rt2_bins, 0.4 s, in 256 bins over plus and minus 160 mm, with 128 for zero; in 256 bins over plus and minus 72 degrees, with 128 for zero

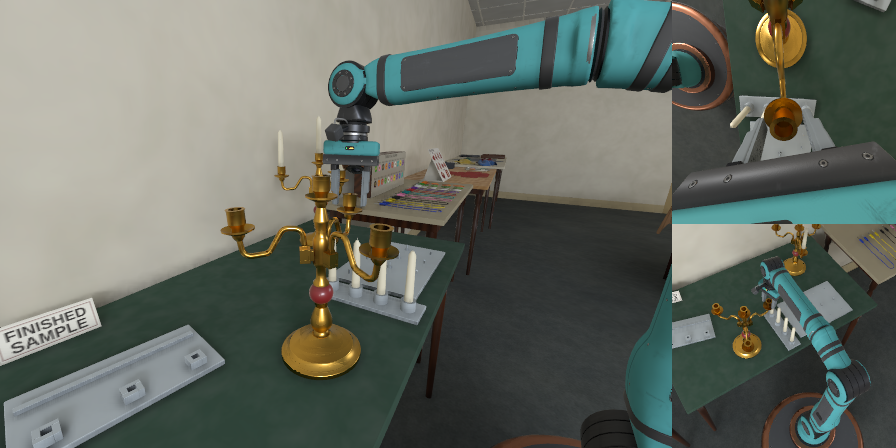R 567 195 278, -3 5 -100, 77 64 1, 50. Base. Camera 66 605 411, 77 -58 -28, -60 -80 1

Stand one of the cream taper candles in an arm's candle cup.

0 128 127 134 127 128 128 139 128 128 128
